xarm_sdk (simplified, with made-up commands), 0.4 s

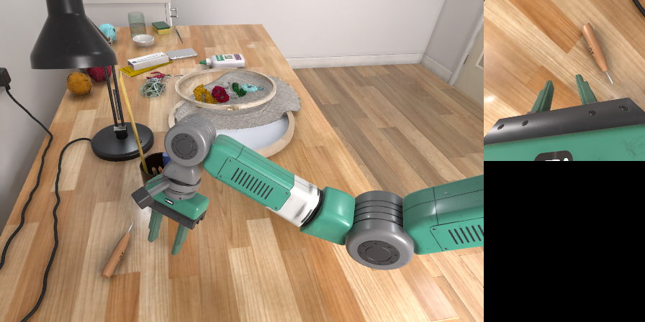R 581 -248 40, 29 18 -94, 80 -59 14, 43. Camera 526 176 585, -16 -75 -64, -98 18 4
arm.set_servo_cartesian([581.0, -247.9, 40.4, 171.8, -18.5, 56.2])
arm.set_gripper_position(336)

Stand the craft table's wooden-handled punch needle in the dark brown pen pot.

arm.set_servo_cartesian([633.4, -236.3, 45.9, 170.7, -4.4, 66.6])
